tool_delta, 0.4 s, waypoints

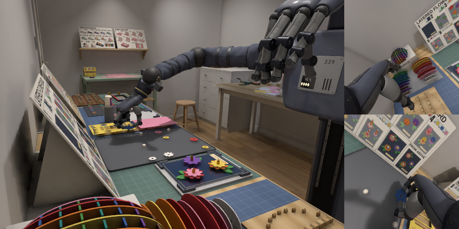R -162 295 861, 0 100 0, -88 0 -47, 19, tips 17 23 107, 17 69 108, 7 44 67, -9 41 60, -21 40 54. L 178 30 369, 0 100 0, 88 0 48, 96, tips 15 12 123, 21 -106 124, 4 -106 125, -13 -107 122, -28 -104 102. Base. Camera 345, 0 26 96, 100 -2 0

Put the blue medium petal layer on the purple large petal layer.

R585470492500500500496t500502499i500496498m500500500r500500500l500500500 L500500500 B500500500
